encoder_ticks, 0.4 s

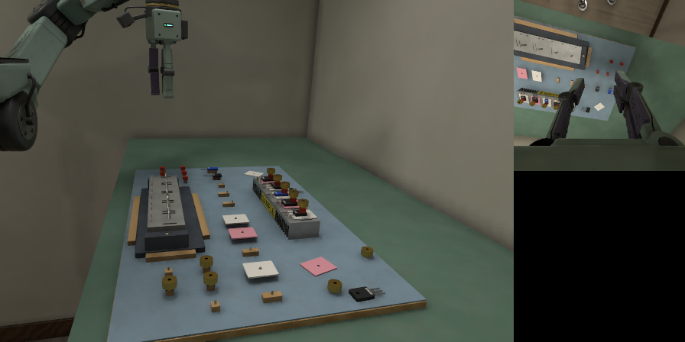R joints -64 119 52 118 46 105 119, 524 -51 226, 0 1 -100, 16 99 1, 50. Torso joints 569. Base. Camera 214 -783 292, 58 76 -29, 80 -60 5
1323,3397,2640,3395,2569,3241,3396,50,569,0,0,2048

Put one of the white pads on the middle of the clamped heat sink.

1514,3362,2718,3411,2636,3195,3294,50,570,0,0,2048
